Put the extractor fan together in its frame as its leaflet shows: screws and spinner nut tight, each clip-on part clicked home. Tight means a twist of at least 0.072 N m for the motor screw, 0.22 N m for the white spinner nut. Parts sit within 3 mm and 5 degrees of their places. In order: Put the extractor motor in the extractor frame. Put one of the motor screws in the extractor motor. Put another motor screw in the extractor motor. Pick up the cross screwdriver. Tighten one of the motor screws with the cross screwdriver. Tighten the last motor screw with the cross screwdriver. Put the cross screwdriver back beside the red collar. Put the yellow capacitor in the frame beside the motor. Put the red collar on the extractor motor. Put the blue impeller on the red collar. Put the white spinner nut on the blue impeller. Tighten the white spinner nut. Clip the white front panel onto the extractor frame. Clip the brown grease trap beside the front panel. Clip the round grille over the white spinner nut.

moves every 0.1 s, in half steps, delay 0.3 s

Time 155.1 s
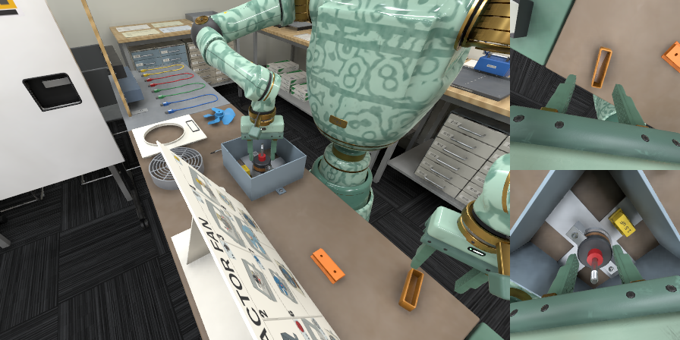C542 R505612383501600500400501500052e465543443 L577605294500600501423500563056e643522299

R499448503
R496422510
R488410524
R475424555
R458448584
R448474602
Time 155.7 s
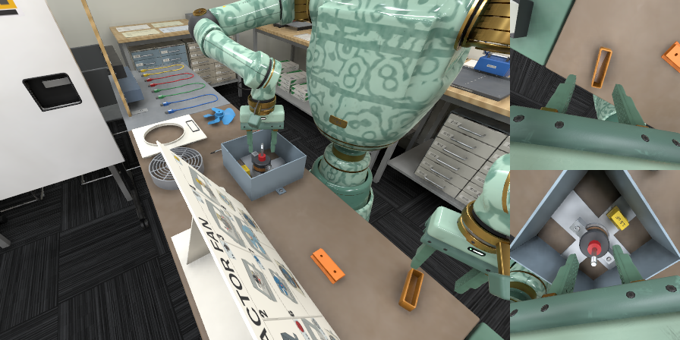C542 R505602384501600499400501500052e464537445 L577605294500600501423500563056e643522299

R445490610
R446500612
R444500613
R446500612
R446500612
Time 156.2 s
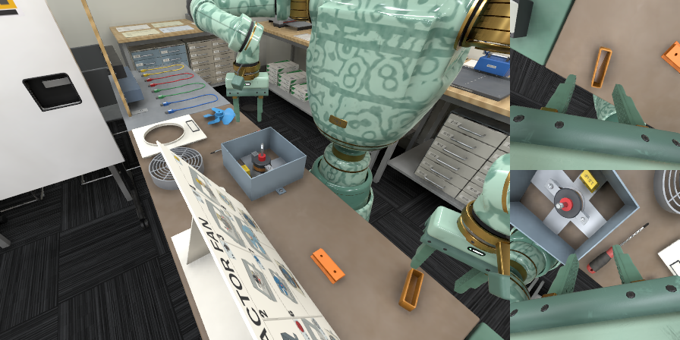C542 R494590405501600499400501500052e461528470 L577605294500600501423500563056e643522299

R444502613
R444502613
R444500613
R445502610
R448512602
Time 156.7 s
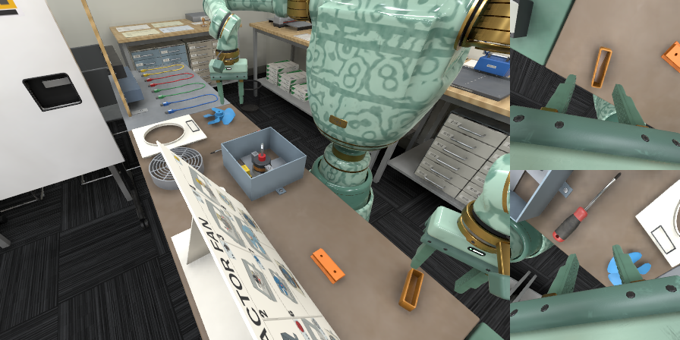C542 R480590433501600499400501499052e472525506 L577604294500600501423500563056e643522299

R454524590
R467538567e539502532
R480546542501500502500
R489544522
R496534510
